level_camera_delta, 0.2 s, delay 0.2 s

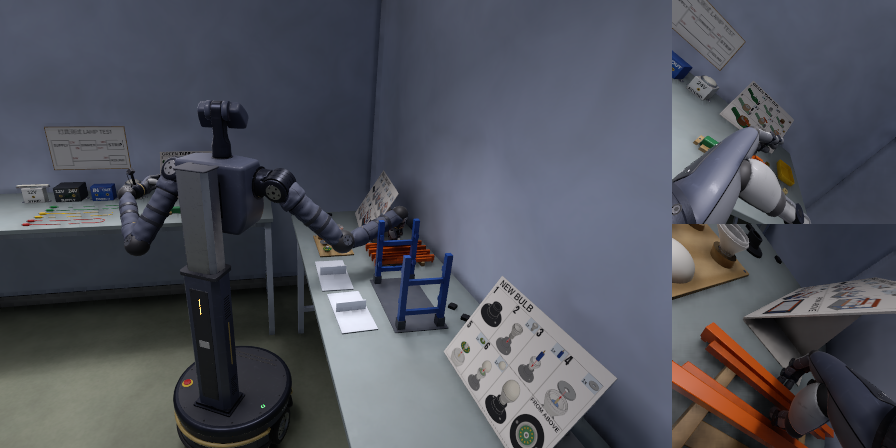R 299 819 1746, 20 98 4, -19 0 98, 32, tips 15 23 124, 23 70 125, 6 70 126, -10 40 66, -22 39 59. L -800 582 1909, 85 5 53, 52 10 -85, 96, tips 15 12 123, 21 -106 124, 4 -106 125, -13 -107 122, -28 -104 102. Base. Camera 855, 1 38 92, 100 -3 0

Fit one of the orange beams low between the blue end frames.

R500500500500500500490t500504500i500495500m500493499r500500499l500500500
